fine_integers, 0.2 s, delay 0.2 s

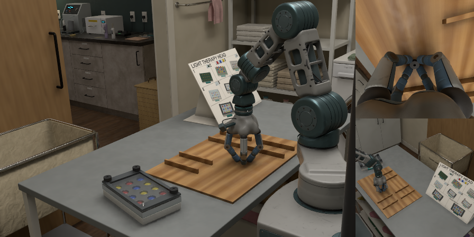R 426 -217 26, 1 -1 -100, 52 -85 1, 22, tips 0 -21 157, 20 0 158, 0 20 158, -20 0 158. Base. Camera -276 959 634, 61 -73 -32, -78 -63 -5
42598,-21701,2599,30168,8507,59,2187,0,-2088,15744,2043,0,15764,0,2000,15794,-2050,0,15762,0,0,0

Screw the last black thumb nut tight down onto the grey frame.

42489,-21579,2433,30219,8549,0,363,0,-1187,15307,572,0,15027,0,400,14967,-582,0,15024,-1,-1,5
